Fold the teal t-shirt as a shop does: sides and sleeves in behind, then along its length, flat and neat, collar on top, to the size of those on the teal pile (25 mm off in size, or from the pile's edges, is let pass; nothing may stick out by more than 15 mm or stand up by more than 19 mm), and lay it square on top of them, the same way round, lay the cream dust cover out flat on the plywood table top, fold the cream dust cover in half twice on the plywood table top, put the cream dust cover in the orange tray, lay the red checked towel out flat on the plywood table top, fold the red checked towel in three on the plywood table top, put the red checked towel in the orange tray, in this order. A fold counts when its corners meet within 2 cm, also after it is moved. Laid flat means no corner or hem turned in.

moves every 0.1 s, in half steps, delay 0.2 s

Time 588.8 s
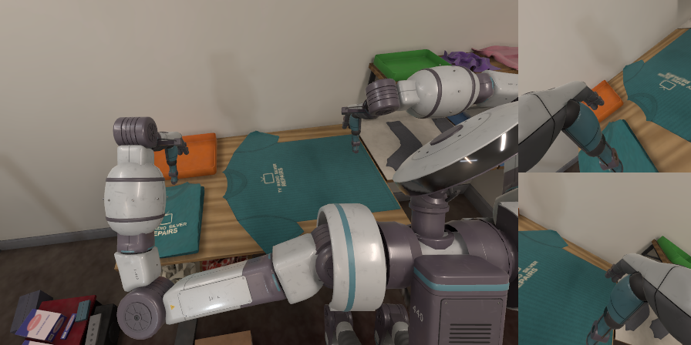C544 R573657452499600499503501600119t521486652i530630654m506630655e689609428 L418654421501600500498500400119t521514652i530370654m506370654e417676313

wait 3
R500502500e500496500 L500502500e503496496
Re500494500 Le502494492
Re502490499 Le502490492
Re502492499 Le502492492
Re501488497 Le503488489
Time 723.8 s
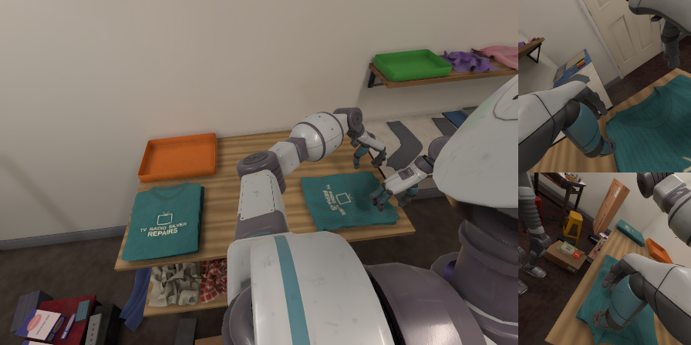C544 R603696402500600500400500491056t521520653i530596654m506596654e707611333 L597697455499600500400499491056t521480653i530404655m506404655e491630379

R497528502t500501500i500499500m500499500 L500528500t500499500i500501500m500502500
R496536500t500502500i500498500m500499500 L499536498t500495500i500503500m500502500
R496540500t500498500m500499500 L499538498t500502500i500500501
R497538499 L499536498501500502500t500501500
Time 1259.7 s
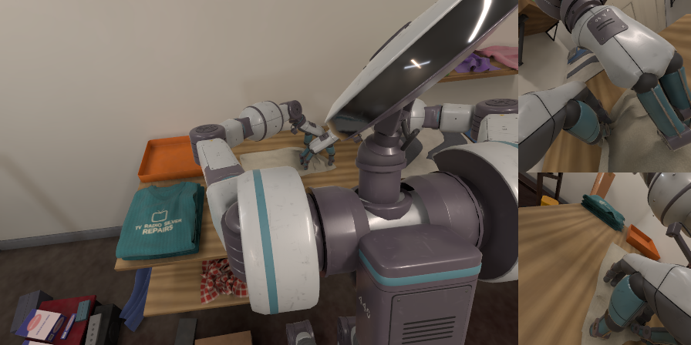C544 R550710473498600500401498490093t521501654i530615655m506615655e667625420 L550714501500600500401500489000t522451653i530434655m507439653e449635422

R493500499
R495500498
hold
hold
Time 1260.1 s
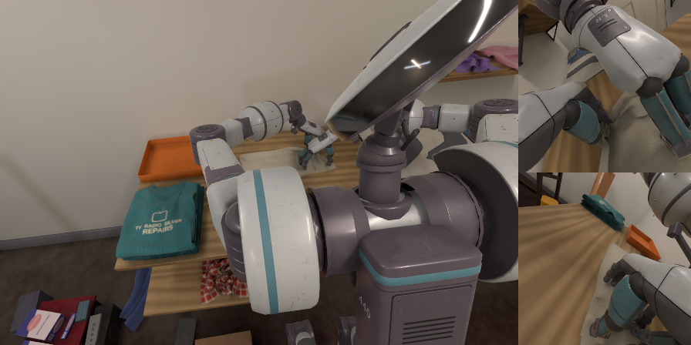C544 R548710473498600500401498490093t521501654i530615655m506615655e666625420 L550713501500600500401500489000t522451653i530434655m507439653e449635422

hold
R502508499
R502514499
R503516498
R502514499
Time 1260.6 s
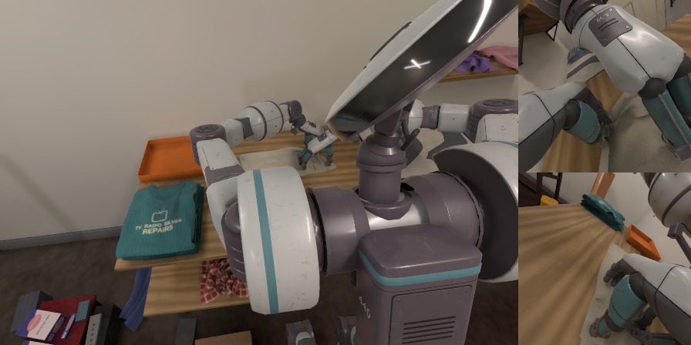C544 R548711473498600500401498490093t521501654i530615655m506615655e666626420 L550713501500600500401500489000t522451653i530434655m507439653e449635422

hold
R500504500
hold
hold
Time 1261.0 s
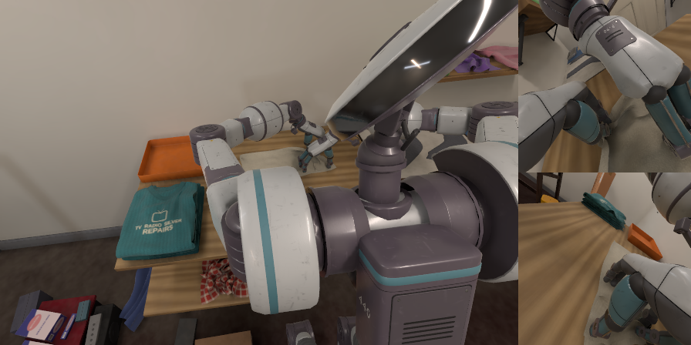C544 R549714473498600500401498490093t521501654i530615655m506615655e666627420 L550713501500600500401500489000t522451653i530434655m507439653e449635422

hold
R500504500
R500506500
R500508500
R500506500t501499500
R500506500t501506500i500496500m500497500
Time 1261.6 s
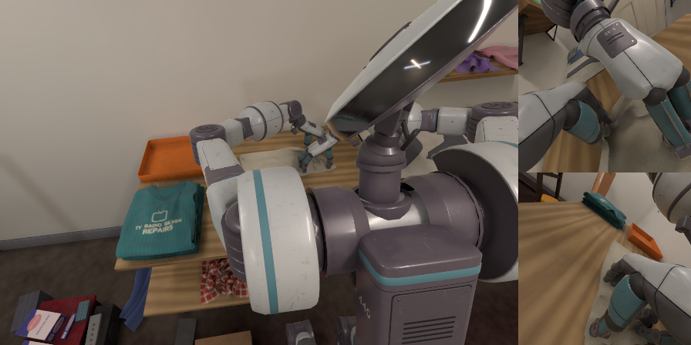C544 R549715473498600500401498490093t521501654i530615655m506615655e666627420 L550713501500600500401500489000t522451653i530434655m507439653e449635422

R500508500t501512501i500492501m500495500
R500506500498500501500t501515501i500491501m500494500
Rt500511500i500494500
Rt500505500i500498500
Rt500501499i500500499m500498499
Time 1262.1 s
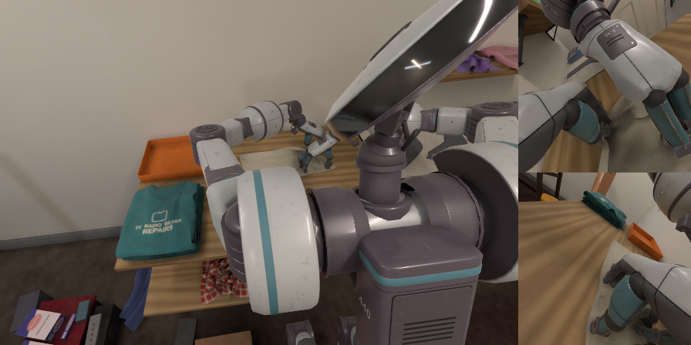C544 R549715473499600500400499490080t521508654i530607656m506610655e665627420 L550713500500600500401500489000t522451653i530434655m507439653e449635422

Ri500499500m500497500
Rm500498500
Ri500499500m500498500
Rm500498500
R502506499500498500500t500499500i500501500m500501500
R505506502500496500500t500491501i500510501m500510501
R506506503498496501500t500481500i500515501m500520501
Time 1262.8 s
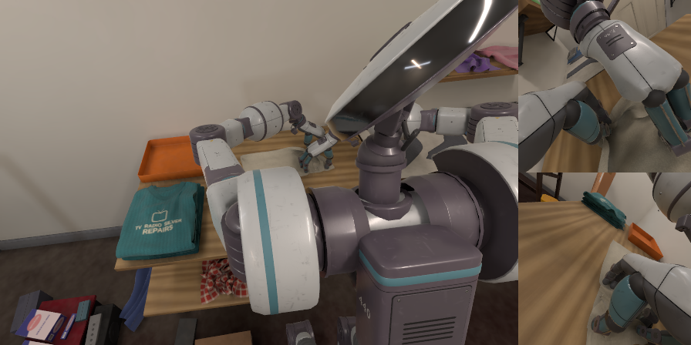C544 R549715473498600500401498490076t521509653i530606655m506606654e665628420 L550713501500600500401500489000t522451653i530434655m507439653e449635422

R508508502498496501500t501481499i500516500m500520500
R507508501500494500500t501484497i500513498m500515499
R508506502t501489497i500509498m500506499
R506506503498496501500t501492497i500506498m500503499
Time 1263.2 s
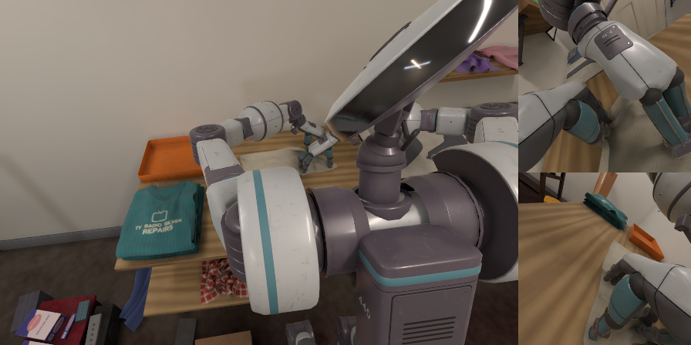C544 R550715474498600500401498487112t521492653i530623656m506625655e665628420 L550713501500600500401500489000t522451653i530434655m507439653e449635422

R506504503498496501500i500502500
R506504503500494500500t500502501
R506502503t499504501i500499500
R505502502500496500500t499504502
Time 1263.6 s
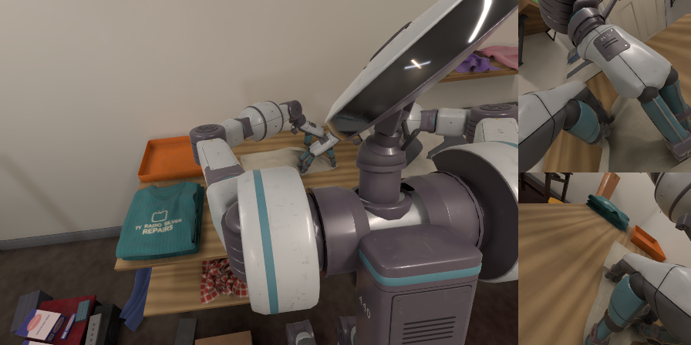C544 R551715474498600499401498484119t522483650i530629654m506631654e665629419 L550713501500600500401500489000t522451653i530434655m507439653e449635422

R504502503t499504501m501499501
Rm500498501
hold
Rt499502500
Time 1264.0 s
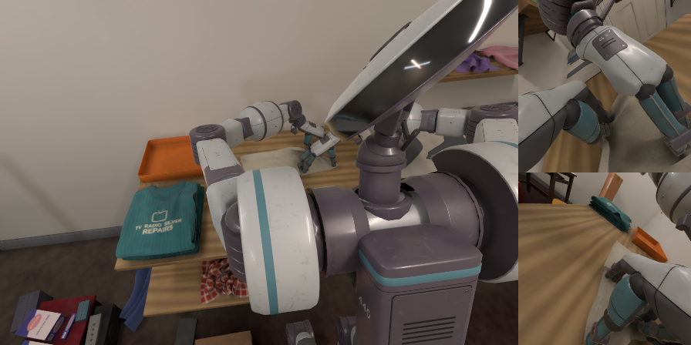C544 R552715475498600500402498482119t522487652i530629654m506630654e665629419 L550713501500600500401500489000t522451653i530434655m507439653e449635422

hold
Rt499502500m500498500
Rt500503500
hold
Rt500504500
Rt501504501
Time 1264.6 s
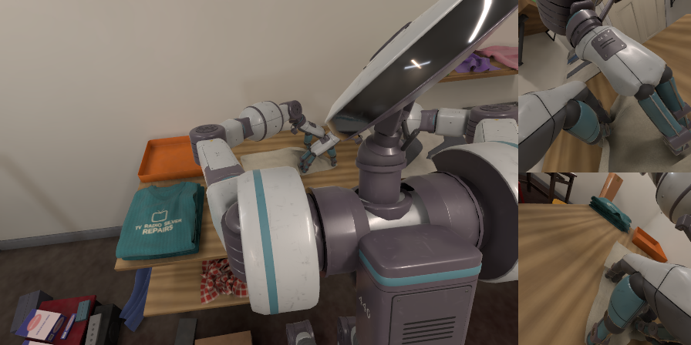C544 R552715475498600500402498482119t521489652i530629654m506629654e665629419 L550713501500600500401500489000t522451653i530434655m507439653e449635422

hold
Rt501502501
hold
hold
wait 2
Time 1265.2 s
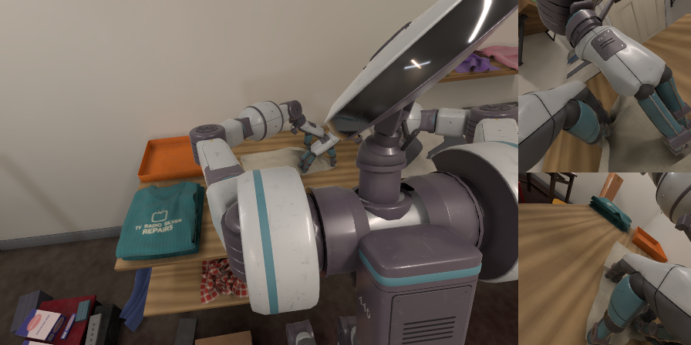C544 R552715475498600500402498482117t522491652i530629654m506629654e665629420 L550713501500600500401500489000t522451653i530434655m507439653e449635422

hold
hold
Rt501501500
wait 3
Rm500499501
hold
Rt501501501
hold
Rm500499500
hold
hold
Rt501501500
